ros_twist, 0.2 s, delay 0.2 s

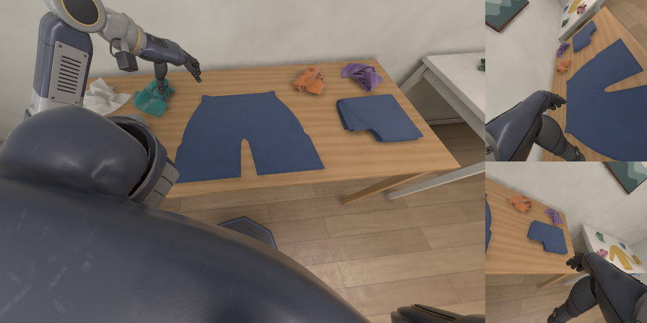R 466 -397 1128, 0 0 -100, 100 4 0, 96, tips 15 -11 123, 21 104 125, 4 105 125, -13 105 122, -28 104 103. L 368 394 1099, 9 15 -98, -86 51 0, 96, tips 15 11 123, 21 -104 125, 4 -105 125, -12 -106 122, -28 -104 103. Base. Head 29 63. Camera 87 31 1420, 40 22 -89, 48 -88 0

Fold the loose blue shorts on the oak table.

right_twist: {linear: {x: 0.007, y: 0.077, z: -0.066}, angular: {x: 0.00, y: 0.01, z: 0.58}}
right_gripper: {position: 0.062}
right_thumb: {thumb_x: 0.001, thumb_y: 0.051, thumb_z: 0.001}
right_index: {index_x: 0.000, index_y: -0.040, index_z: -0.001}
right_middle: {middle_x: 0.000, middle_y: -0.046, middle_z: 0.000}
right_ring: {ring_x: 0.000, ring_y: -0.047, ring_z: 0.000}
right_little: {little_x: 0.005, little_y: -0.043, little_z: 0.010}
left_twist: {linear: {x: 0.117, y: -0.034, z: -0.051}, angular: {x: 0.07, y: -0.06, z: -0.11}}
left_gripper: {position: 0.063}
left_thumb: {thumb_x: 0.001, thumb_y: -0.048, thumb_z: 0.000}
left_index: {index_x: 0.000, index_y: 0.040, index_z: -0.001}
left_middle: {middle_x: 0.000, middle_y: 0.047, middle_z: 0.000}
left_ring: {ring_x: 0.000, ring_y: 0.047, ring_z: 0.000}
left_little: {little_x: 0.005, little_y: 0.043, little_z: 0.010}
cmd_vel: {linear: {x: 0.000, y: 0.000}, angular: {z: 0.00}}
head: {pan: 0.00, tilt: 0.00}
